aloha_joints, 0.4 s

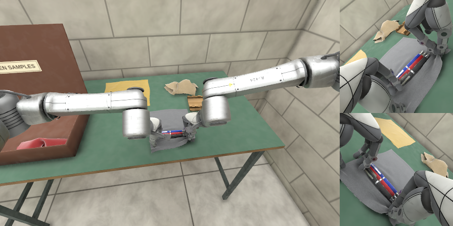R joints 85 62 -94 120 -126 55 -104, 523 -140 853, -9 0 -100, 96 28 -8, 0, tips 17 43 135, 21 53 135, 6 50 135, -11 46 60. L joints 74 40 -74 116 -135 78 -102, 519 3 852, -2 0 -100, -96 28 2, 26, tips 15 -29 134, 26 -71 137, 6 -71 136, -11 -68 131. Torso joints 667. Base. Camera 135 -10 1371, 72 -9 -69, -12 -99 0
[1.283, 0.695, -1.292, 2.021, -2.351, 1.369, -1.777, 0.25, 0.015, -0.029, 0.134, 0.026, -0.071, 0.137, 0.006, -0.071, 0.136, -0.011, -0.068, 0.131, 1.478, 1.074, -1.632, 2.096, -2.196, 0.958, -1.821, 0.00, 0.017, 0.043, 0.135, 0.021, 0.053, 0.135, 0.006, 0.050, 0.135, -0.011, 0.046, 0.060, 0.667, 0.000, 0.000, 0.000]

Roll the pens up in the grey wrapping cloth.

[1.273, 0.685, -1.313, 2.070, -2.444, 1.404, -1.727, 0.29, 0.015, -0.028, 0.134, 0.025, -0.074, 0.135, 0.007, -0.074, 0.136, -0.011, -0.073, 0.131, 1.478, 1.074, -1.633, 2.095, -2.196, 0.958, -1.821, 0.00, 0.021, 0.074, 0.121, 0.021, 0.039, 0.128, 0.005, 0.037, 0.126, -0.011, 0.046, 0.060, 0.667, 0.000, 0.000, 0.000]
